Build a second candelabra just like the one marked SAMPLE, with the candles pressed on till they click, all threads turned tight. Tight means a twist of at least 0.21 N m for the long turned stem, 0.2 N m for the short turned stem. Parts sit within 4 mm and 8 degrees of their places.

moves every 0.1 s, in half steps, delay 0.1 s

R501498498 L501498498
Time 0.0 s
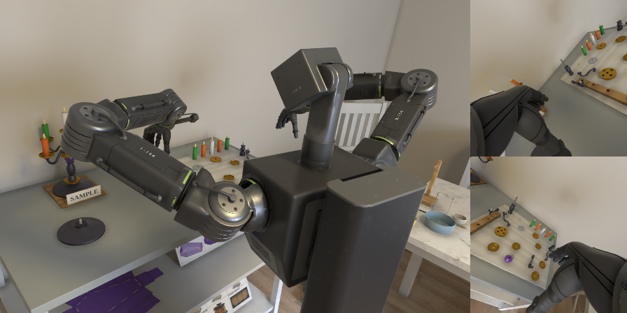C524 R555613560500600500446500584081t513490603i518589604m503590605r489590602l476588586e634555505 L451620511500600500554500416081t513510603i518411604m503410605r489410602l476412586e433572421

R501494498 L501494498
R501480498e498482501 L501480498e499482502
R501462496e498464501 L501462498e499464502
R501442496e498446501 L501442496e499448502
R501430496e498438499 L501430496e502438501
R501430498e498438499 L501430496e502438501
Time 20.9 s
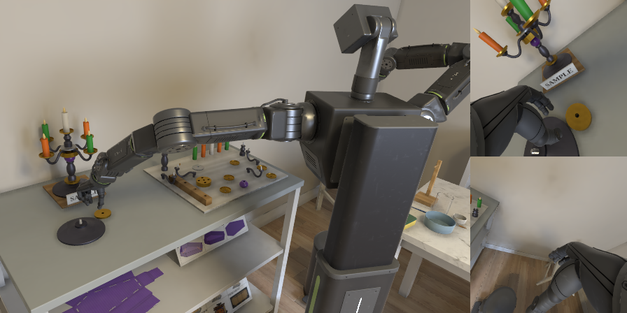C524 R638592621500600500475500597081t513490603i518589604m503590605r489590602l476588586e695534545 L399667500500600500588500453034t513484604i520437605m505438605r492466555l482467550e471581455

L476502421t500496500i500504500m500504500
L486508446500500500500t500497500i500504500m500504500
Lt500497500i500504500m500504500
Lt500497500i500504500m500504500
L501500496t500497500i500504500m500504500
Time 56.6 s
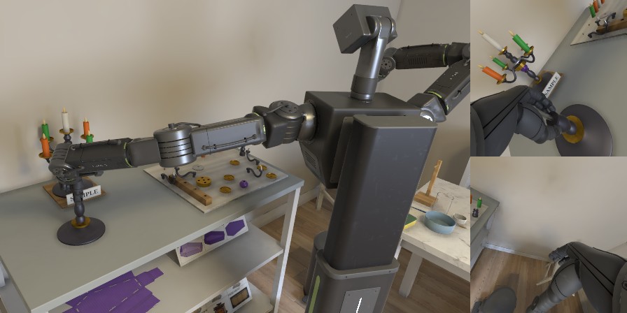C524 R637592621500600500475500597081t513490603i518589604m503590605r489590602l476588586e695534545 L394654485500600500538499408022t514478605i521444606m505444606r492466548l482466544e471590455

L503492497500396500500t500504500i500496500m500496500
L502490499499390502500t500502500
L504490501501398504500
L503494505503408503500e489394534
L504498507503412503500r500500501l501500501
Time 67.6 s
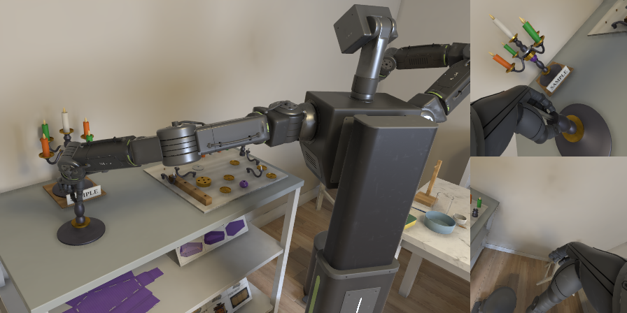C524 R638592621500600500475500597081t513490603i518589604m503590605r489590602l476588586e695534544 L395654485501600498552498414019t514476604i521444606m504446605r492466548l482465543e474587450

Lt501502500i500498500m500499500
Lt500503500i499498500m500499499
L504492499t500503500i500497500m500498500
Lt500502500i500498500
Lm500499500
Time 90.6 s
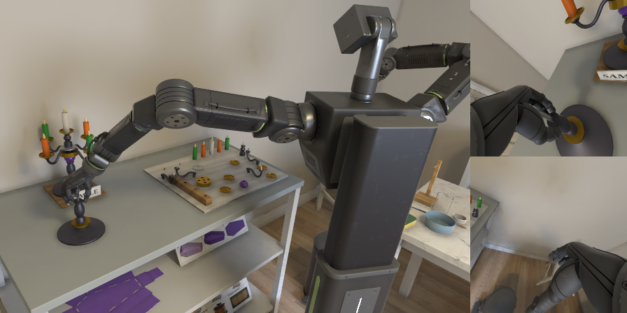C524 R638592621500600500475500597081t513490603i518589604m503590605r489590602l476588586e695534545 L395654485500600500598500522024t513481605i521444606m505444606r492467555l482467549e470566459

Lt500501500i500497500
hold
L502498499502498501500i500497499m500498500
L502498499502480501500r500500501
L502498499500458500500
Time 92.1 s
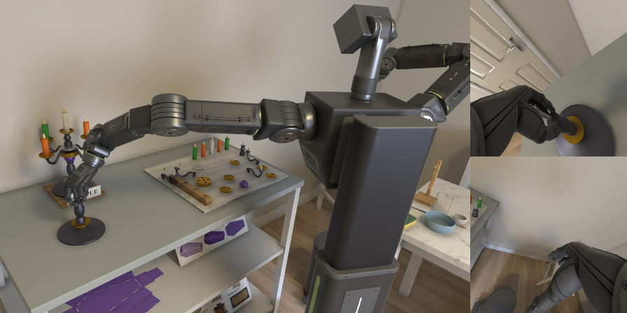C524 R638592621500600500475500597081t513490603i518589604m503590605r489590602l476588586e695534544 L395654485500600500554500584019t512477604i520445605m505446605r492466555l482467549e466576469

L502496499502514501500t503475491m500512495r500500498l501500498
L502496499502530501500t503481494i499510497m500509497r500500498l501500498
L501496496502556501500r500500498
L501498498500574500500r500500498l500500498
L502498499500578500500t502479493i498510497m500510496r500500498l500500498
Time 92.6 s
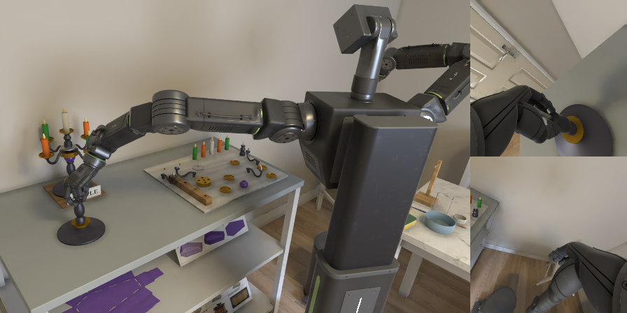C524 R638592621500600500475500597081t513490603i518589604m503590605r489590602l476588586e695534544 L395654485500600501568500573018t513476604i520445605m504447605r492467551l483467546e467574467

L502498499500568500500t502476491i498512496m501510495r500500498
L502498499500546500500r500499498l500499498
hold
Lt502477491
hold
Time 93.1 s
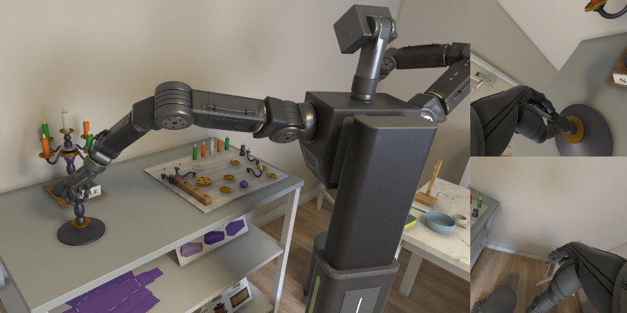C524 R638592621500600500475500597081t513490603i518589604m503590605r489590602l476588586e695534545 L395654485500600500590500544018t513476604i520445605m506446605r492466548l482466543e469568462

Lt502476491m499511495r499499499l500499499
hold
L502496499500506500500t502475490i498513495m499512495
L500498500500542500500r500499499e509492484
L500498500500582500500t502474490i498514495
L501498498502584501500
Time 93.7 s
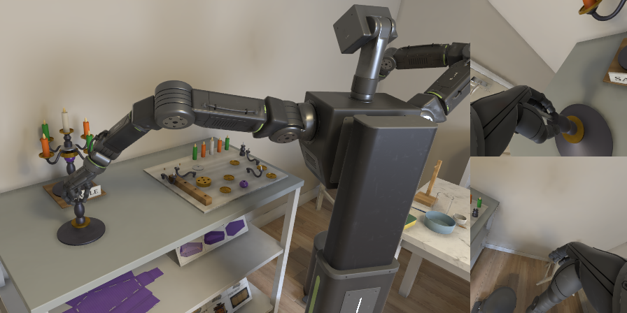C524 R638592621500600500475500597081t513490603i518589604m503590605r489590602l476588586e695534545 L395654485501600500594499535018t512476604i520445605m505447605r492464547l482465542e469567461

L501496498501558502500t504473489m500512495
hold
hold
hold
hold
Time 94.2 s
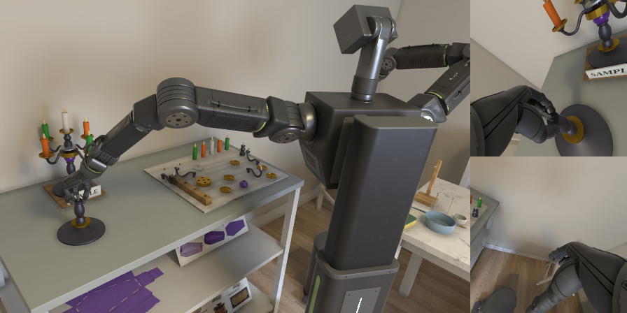C524 R638592621500600500475500597081t513490603i518589604m503590605r489590602l476588586e695534544 L395654485500600500600500503018t512476604i521445605m505447605r492464547l482465542e471565458

L502500501501524498500
L502500501501548498500
L500498500500566500500
L500496500499570502500
L500498500499552502500
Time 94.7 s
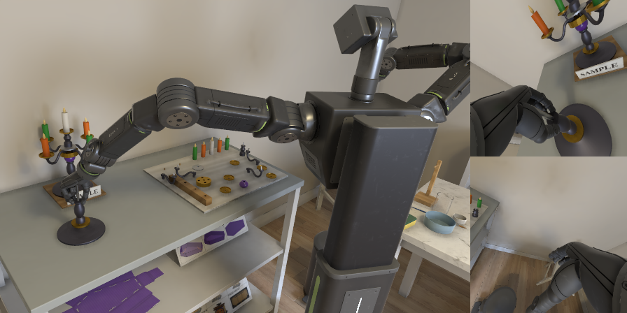C524 R638592621500600500475500597081t513490603i518589604m503590605r489590602l476588586e695534545 L395654485501600500599499484017t513476604i521445605m505447605r492464547l482465542e472565457

hold
hold
L501498502500506500500t500473489i497515495
hold
hold
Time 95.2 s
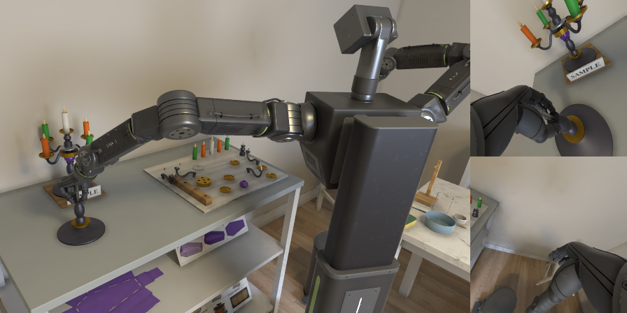C524 R638592621500600500475500597081t513490603i518589604m503590605r489590602l476588586e695534544 L395654485501600500593500463018t515476604i520445605m505448605r492464547l482465542e473570452

hold
Lt499473488i498514495
L502498501500506500500
L502498499500530500500
L504498499500552500500t498473489m500510495
L504498501500552500500
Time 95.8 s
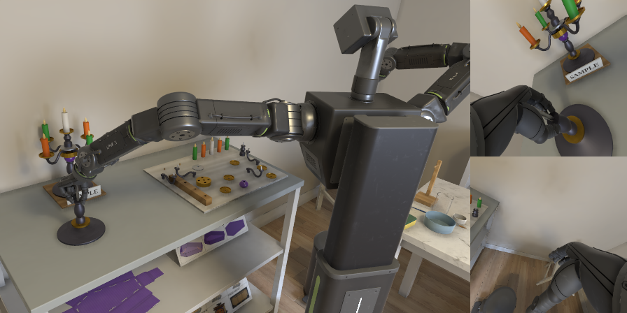C524 R638592621500600500475500597081t513490603i518589604m503590605r489590602l476588586e695534544 L394654485501600500591500459018t514476604i520445605m505448605r492464547l482465542e474572451

hold
hold
hold
hold
hold
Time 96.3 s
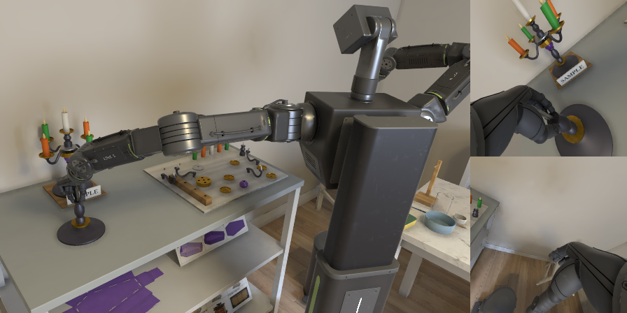C524 R638592621500600500475500597081t513490603i518589604m503590605r489590602l476588586e695534544 L394654485501600500580500440018t514476604i520445605m505447605r492464547l482465542e475580447

L504498499498542499500
L504500501500582500500t496473489m500510496
L504498501502588501500
L503498503504564501500
hold
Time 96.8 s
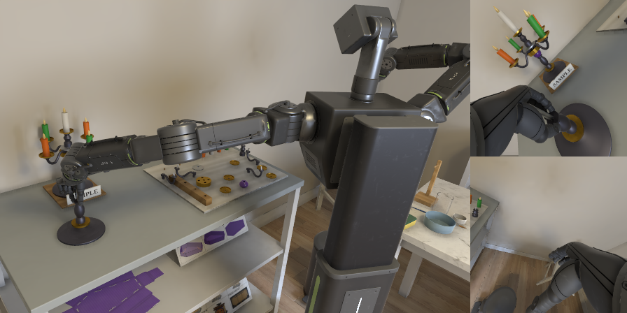C524 R638592621500600500475500597081t513490603i518589604m503590605r489590602l476588586e695534544 L394654485501600499560499420017t514475604i520444605m504447605r492464547l482465542e474587449

Lt500476490i498517494
Lt507479492i498518494m500508497
Lt512482493i498514496m500509496
L511496497t512488496
Lt511492498
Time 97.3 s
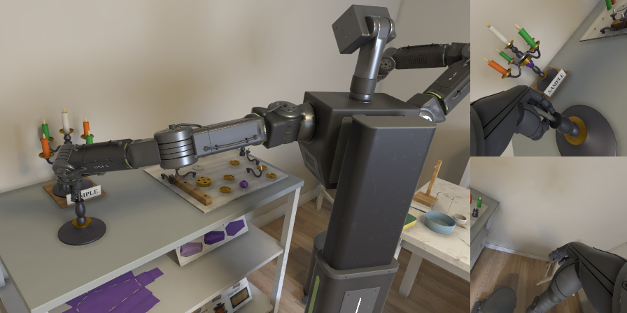C524 R638592621500600500475500597081t513490603i518589604m503590605r489590602l476588586e695535544 L394654486500600501548500412000t503458598i520448604m505452603r492464547l482465542e473590452

Lt510499501i499507498m499505498r500500501l500501501
Lt508513505i500498500m500494500r500501505l500501503
Lt506526506i501489500m500485501l501502505
Lt506529506i501488500m500485501r500502506l500501504
Lt508533506i501490500r500501504
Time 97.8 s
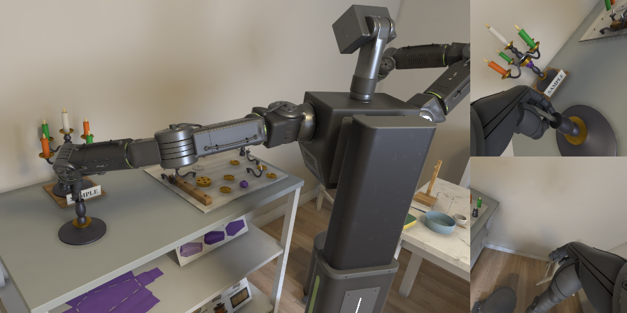C524 R638592621500600500475500597081t513490603i518589604m503590605r489590602l476588586e696535544 L394654486500600500548500412000t504458598i519446605m505449604r492465550l482466544e473590452

L508502494498498499500t512532505i500496500r500501503l500500501
Lt513523501l500500501
Lt503502501r500500501l500500501
Lt498492500l500500501
Lt496490500l501501502
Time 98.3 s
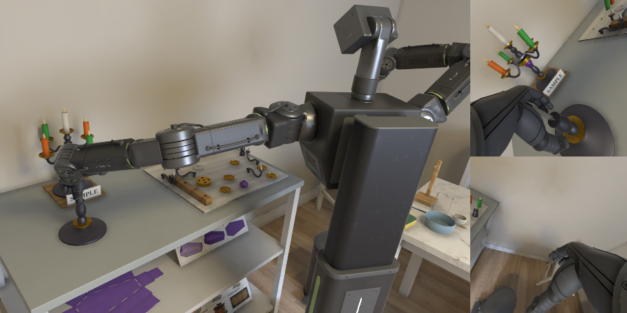C524 R638592621500600500475500597081t513490603i518589604m503590605r489590602l476588586e695534545 L395654486500600500548500412049t517497604i520435605m505435605r492467555l482467548e473589452

L503498497t498494500l500500501
Lt499497500l500500501
hold
hold
hold
L506498500500478500500
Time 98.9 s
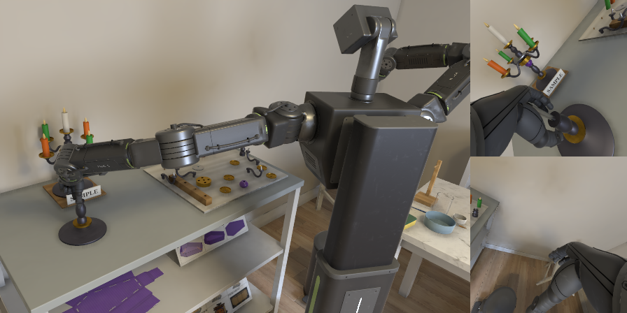C524 R638592621500600500475500597081t513490603i518589604m503590605r489590602l476588586e695534544 L395654485500600500548499412038t512486604i520435605m505435605r492466555l482467550e473589452

L508498500500452500500
L509496498499428502500
L506494500501416502500
L504494499501410502500
L504494501501410502500e486392538
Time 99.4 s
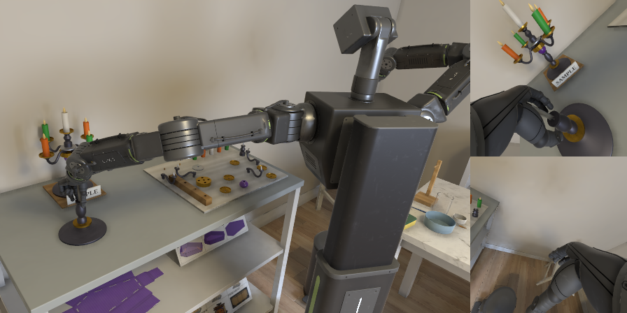C524 R638592621500600500475500597081t513490603i518589604m503590605r489590602l476588586e695534545 L395654485501600499573499431038t512486604i520435605m505435605r492466555l482467550e476583447

L505498503501414502500
L507500506504420501500
L507504506504420501500e479448561
L503502503504402501500
L501500498501378502500
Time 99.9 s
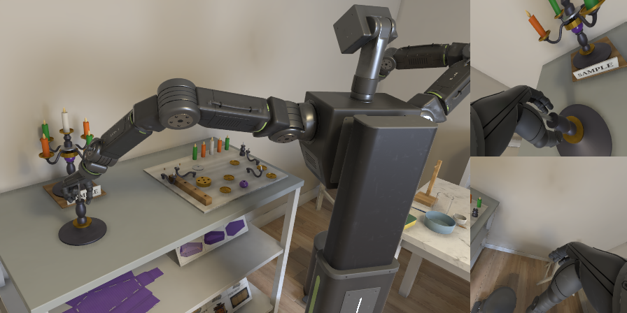C524 R638592621500600500475500597081t513490603i518589604m503590605r489590602l476588586e695534545 L396654486501600499598499481038t512486604i520435605m505435605r492466555l482467550e472565456

L499496498501358504500
L499496496499352504500t500498500i500502500m500502500
L501496496497366503500t500493500i500507500m500508500
L505498497498390501500t500489500i500511500m500512500
L507498498498428499500t500491500m500508500
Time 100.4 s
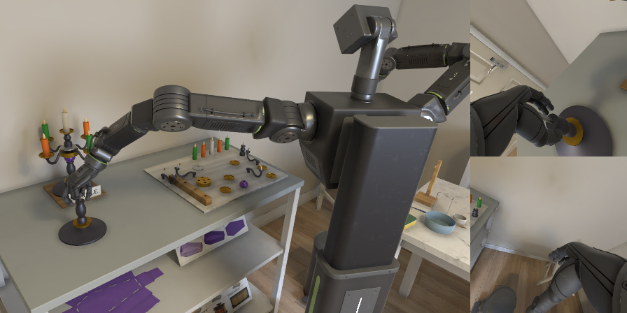C524 R638592621500600500475500597081t513490603i518589604m503590605r489590602l476588586e695534544 L395654486500600500578500563034t513484604i520438605m505438605r492466555l482467550e468570464

L507498498500460500500t501494499i500502500m500502499
Lt502485495i499504498m500505496r500500498l501500498
Lt503476490i498509496m499511494
Lt503476491i498511496m499511495r500500497
Lt502476490i499513496m500513495l500500498
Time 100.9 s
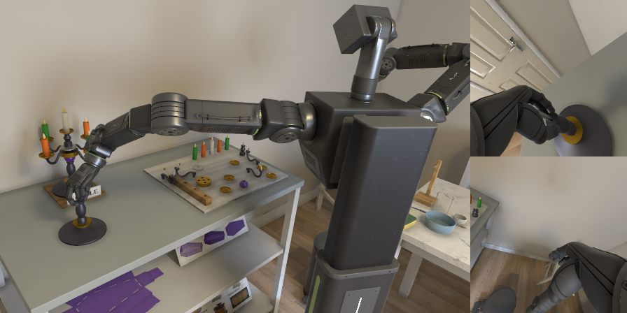C524 R638592621500600500475500597081t513490603i518589604m503590605r489590602l476588586e695534544 L396654486500600500554500584019t513476604i520445605m505444604r492466554l482467548e466576468

Lt502476491r500500498
L503496497500504500500m500512496r500500498l500500498
L501498498500532500500r500500498l501499498
L501500498500562500500
L502500499500562500500t502475490r500500498l500499498
L502500499500544500500
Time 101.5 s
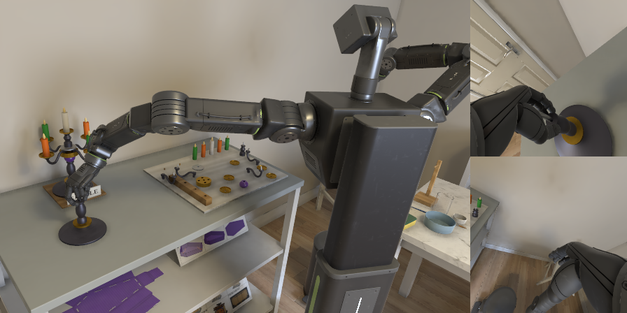C524 R638592621500600500475500597081t513490603i518589604m503590605r489590602l476588586e695534544 L396654486500600500560500580018t513476604i521446604m505446604r492467551l482466545e467574467

hold
Lt497475490r500499499l500499499
hold
hold
L501500498500530500500t495475490i498511496r499499499
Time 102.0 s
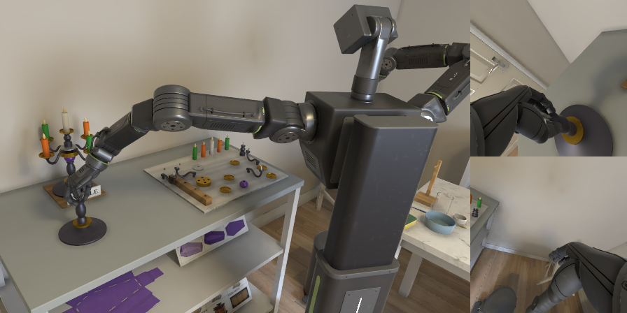C524 R638592621500600500475500597081t513490603i518589604m503590605r489590602l476588586e695534545 L396654486500600499577501563017t517476604i521446605m504446604r492466548l482465543e468570464

L501500498500554500500
L502500499500554500500
hold
Lt493476490m501510496r500499499
hold
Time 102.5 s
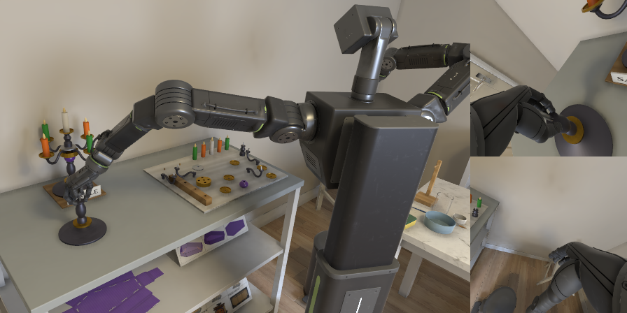C524 R638592621500600500475500597081t513490603i518589604m503590605r489590602l476588586e695534545 L396654486500600499590501543017t517475604i520445605m504447604r491465548l482465543e469567462

hold
hold
L500500500500542500500t491476490m500509496
L500500500500574500500
L501498498500574500500
hold
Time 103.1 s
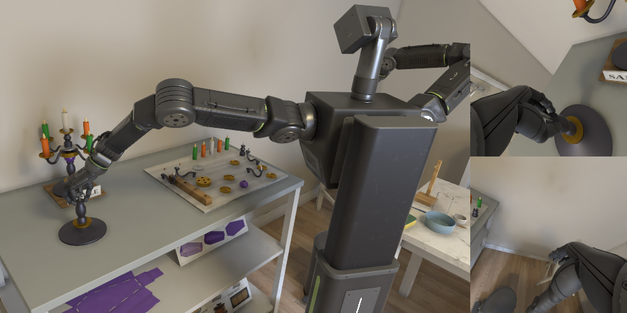C524 R638592621500600500475500597081t513490603i518589604m503590605r489590602l476588586e695534545 L396655486500600499596500528017t517475604i520446604m504446604r491464547l482465543e470565461

L502498494502522501500t490477490i498510497m501512495
hold
hold
Lt489478490i499508497
Lt495484494i499505498m500510496
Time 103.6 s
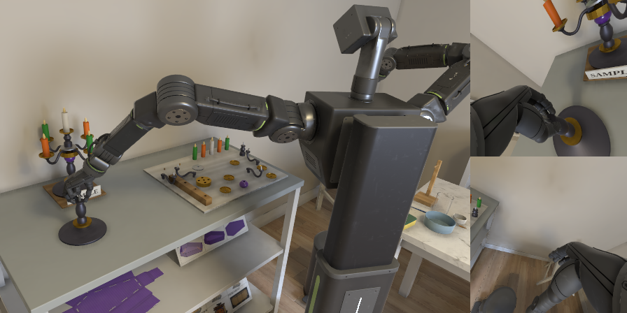C524 R638592621500600500475500597081t513490603i518589604m503590605r489590602l476588586e695534544 L396655487500600500600500507015t516474604i520449604m505445605r491464547l482465543e471564460

Lt497494499i500502500m500504499
Lt500501500i500499500m500499500
L502498492t499501500i500499500
Lt498502500i499498500m500498500
Lt498502500i499498500m500498500
Lt497506500i500495500m500495500r500501501l500501501
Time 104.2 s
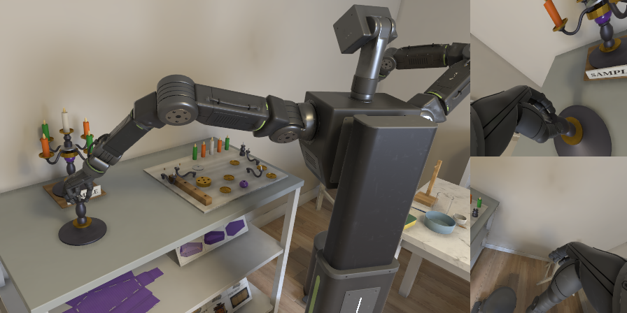C524 R638592621500600500475500597081t513490603i518589604m503590605r489590602l476588586e695534544 L396655486500600500600500507020t518477604i520446604m505443605r491464547l482465543e471564459

Lt496509500i500490500m500494500r500502503l500500502
Lt496508500i500490501m500495500r500501505l500501503
Lt497504500i500495501r500501504
Ll501502504
Lr500500502
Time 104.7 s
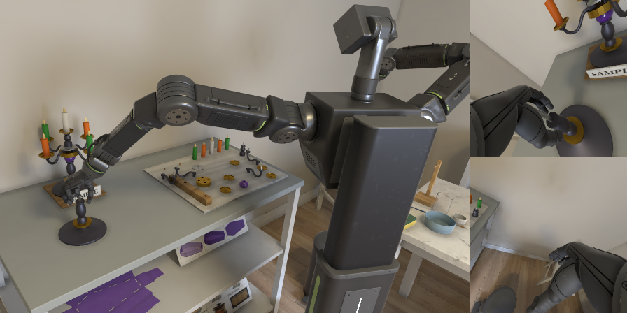C524 R638592621500600500475500597081t513490603i518589604m503590605r489590602l476588586e695534545 L396655486500600500600500507039t513486604i520435605m505436605r491466551l482466546e471564459

Lr500500502
Ll500500502
Lr500500502
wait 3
Lt500495500i500506500m500506500
L502496499498500499500t500489500i500512500m500511500
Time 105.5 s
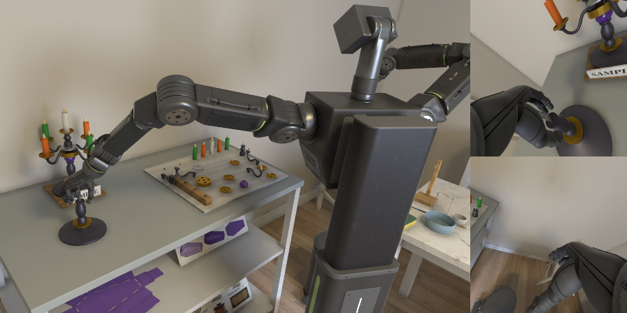C524 R638592621500600500475500597081t513490603i518589604m503590605r489590602l476588586e695534545 L396655486500600500600500507038t513486604i520436605m505436605r492466555l482467550e471564459

Lt500488500i500512500m500511500
Li500506500m500505500
Lt500498499i499503499m500502499
Lt501487496i498508497m500507497r500500499l500500498
Lt502477491i498513495m500512494r500500497
Lt503474490i498514495m500513494l501500498
Lt503473489i498515495m499514494l501499498
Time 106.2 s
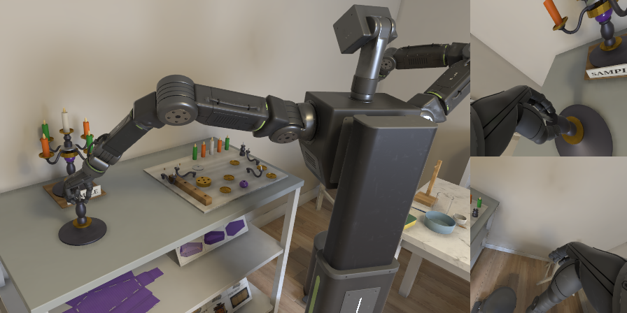C524 R638592621500600500475500597081t513490603i518589604m503590605r489590602l476588586e695534545 L396655486500600499600500507019t513477604i520446605m505446605r492466553l482467548e471564460

L502496499500504500500t502474490r500500498
L502498499500528500500r500500498l500500498
L503500497500550500500r500500498l500500498
L503500497502548501500
Lr500500498l500500498
hold
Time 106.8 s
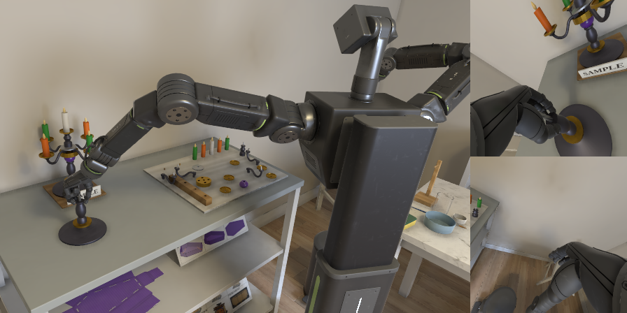C524 R638592621500600500475500597081t513490603i518589604m503590605r489590602l476588586e695534544 L396655486500600499599499489017t515476604i521446605m504447605r492466550l482466545e471563459

hold
L502500499t497474490m501511495r500499499l500499499
hold
hold
L502500499500520500500t496474489r500499499l500499499e504510486
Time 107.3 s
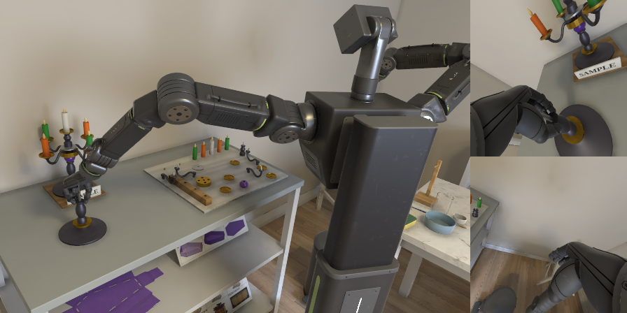C524 R638592621500600500475500597081t513490603i518589604m503590605r489590602l476588586e695534545 L396655486500600500599500484017t517476604i521446605m504447605r492466548l482466543e471563459

L502500499500536500500
L502500499500538500500
Lt494475490r500499499
hold
hold
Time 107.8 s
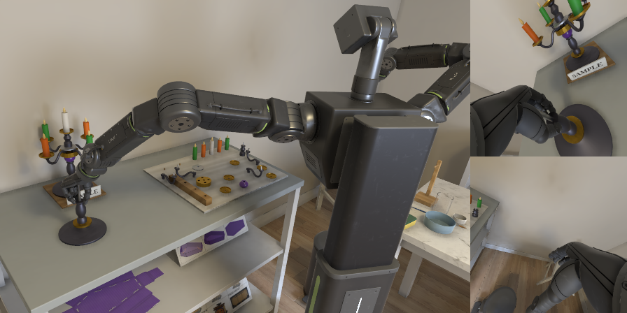C524 R638592621500600500475500597081t513490603i518589604m503590605r489590602l476588586e695534545 L396655485500600500595500467017t517476604i520446606m504447605r492464547l481465543e473566455

L502500501
Lt493475489
hold
L502500501500504500500
L502500499499520502500
L502500499500536500500t493474490m501510496
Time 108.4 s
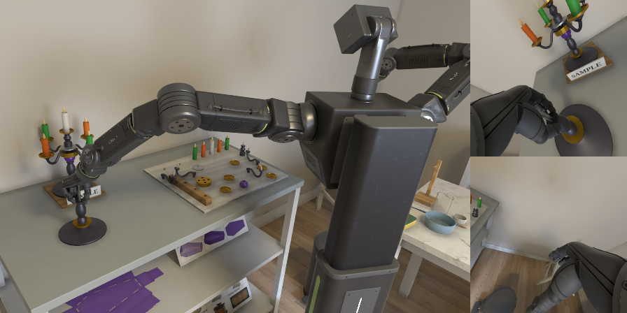C524 R638592621500600500475500597081t513490603i518589604m503590605r489590602l476588586e695534545 L396655485500600500594500467017t515476604i520446606m504448604r492464547l481465543e473567454

L502500501500536500500
hold
hold
L505500503
Lt511481493m499508496
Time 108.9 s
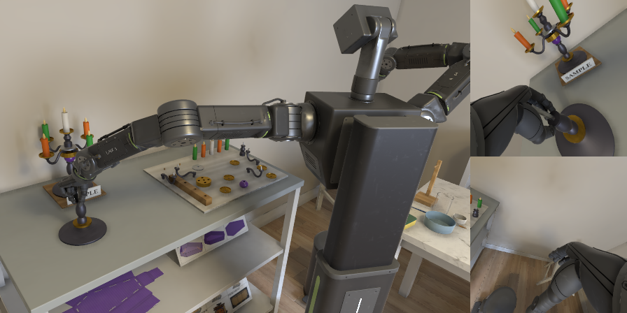C524 R637592620500600500475500597081t513490603i518589604m503590605r489590602l476588586e695534545 L395655485500600500587500451010t503471602i521446606m506450604r492464547l481465543e475574449

Lt513493498i498511496m499505497
Lt511504503i498507498m499502499
Lt511508504i499505498m499500500
Lt510511505i499503499m500499500
Lt510508505i499506499m500502500
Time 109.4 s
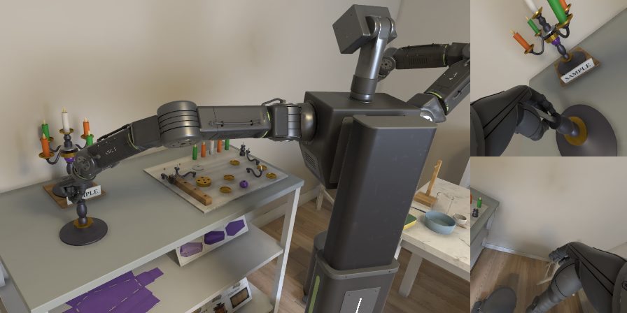C524 R638592621500600500475500597081t513490603i518589604m503590605r489590602l476588586e695534544 L395655485500600500587500451000t502459598i520449605m505452603r492464547l481465543e475574448

Lr500500501
Lm500502500l500500501
Lt509512505i500499500m501497501r500500502l501501502
Lt508519505i500491500m501489501r500501503l501503503
Lt507524505i501486500m500484501r500501504l501502505
Lt508526505i500488500l500501503
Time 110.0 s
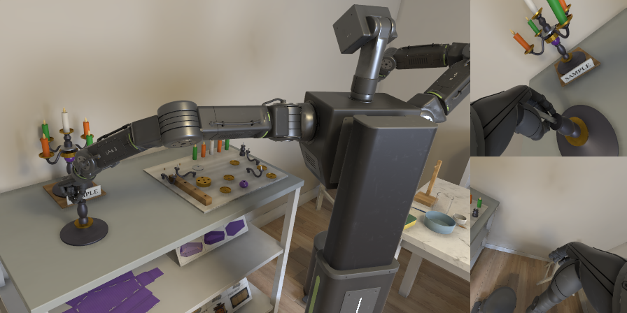C524 R638592621500600500475500597081t513490603i518589604m503590605r489590602l476588586e695534544 L395654485500600500587500450000t503461599i520449605m505450604r492464548l482465544e475574448

Lt511529505i500493500l500500502
Lt514531505r500500502l500500501
L508502502t518528503l500500501
Lt508507501l500500501
Lt499494501r500500502l500500502
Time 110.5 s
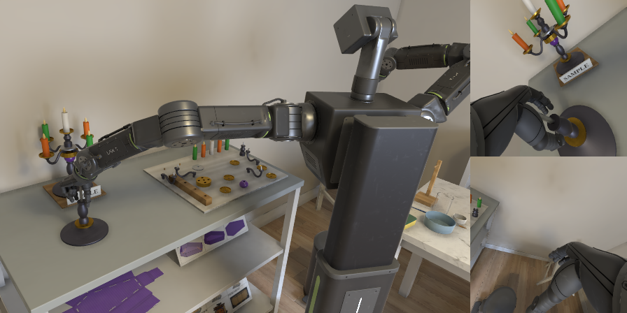C524 R638592621500600500475500597081t513490603i518589604m503590605r489590602l476588586e695534544 L396655486500600500587500450046t515494604i520436605m505435605r492465553l482467548e475574449

Lt495489501
hold
Lr500501501
hold
hold
L502496499
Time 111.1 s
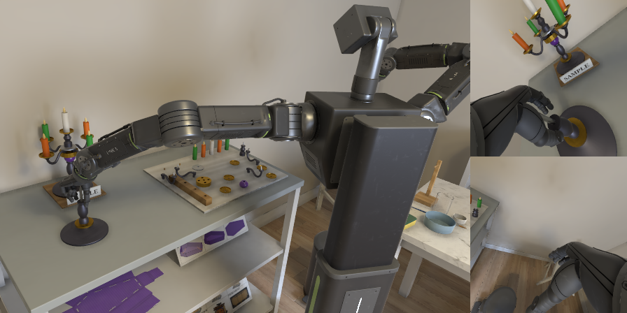C524 R638592621500600500475500597081t513490603i518589604m503590605r489590602l476588586e695534545 L396655486500600500587500450039t513487605i520436605m505435605r492466555l482467550e475574449

hold
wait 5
L507496496499484502500
L512494495501468502500t500497499i500503500m500503500
L514494495499454502500t500491499i500509500m500508500e485418556
L513496499502448501500t500488500i500512500m500512500e481424569
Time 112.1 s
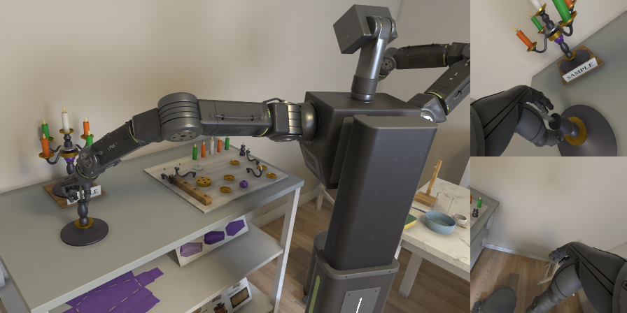C524 R638592621500600500475500597081t513490603i518589604m503590605r489590602l476588586e695534545 L396654485500600499590500456037t513486605i520436605m505436605r492466555l482467550e474570450

L510500503502446499500t500496500i500502500m500502500e482450559
L507502504502444499500t501486496i499505498m500505497r500500498l500500499
L503502503502444501500t504473489i498512495m500510495l501500498
L500498500501454502500t505466483i498518493m499516492r500500497
L499496498501470502500t506469485l501500498
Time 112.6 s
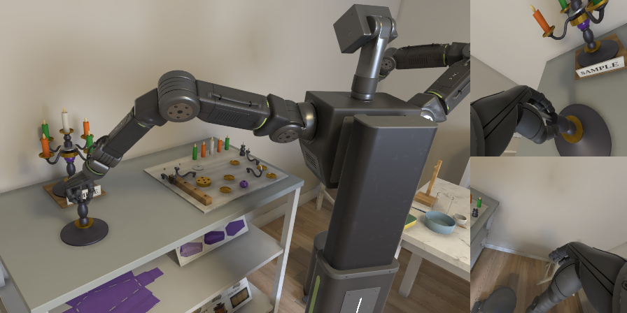C524 R638592621500600500475500597081t513490603i518589604m503590605r489590602l476588586e695534545 L398654485500600499600499494018t511475603i520445605m505444604r492466554l482467549e472561459

Lt507467483i497519493m499518492r500500498l501500498
Lt508467483r500500498
L499496498500496500500m501516493r500500498l500500498
Lt510466482r499500498l500500498
hold
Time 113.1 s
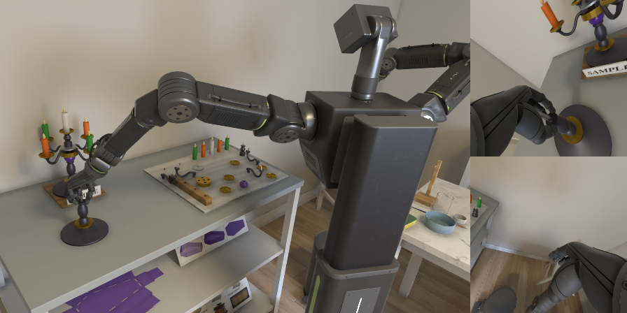C524 R638592621500600500475500597081t513490603i518589604m503590605r489590602l476588586e695534545 L398654485500600500600500503016t509475604i521446605m502446604r492466551l483467546e472562459

Lm502515493r500500498l500500498
L501498498500512500500
L501498498500534500500
L502500499500554500500e502494501
L500498500502550501500r500499499l500499499
hold
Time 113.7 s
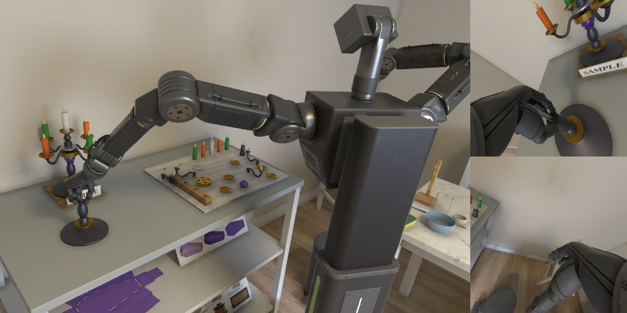C524 R638592621500600500475500597081t513490603i518589604m503590605r489590602l476588586e695534545 L398654485500600499600500490017t513475604i521445605m505446604r492466548l482467544e472561459

Lt505467483i496521492
hold
Lt503466482r499499499l500499500
hold
hold
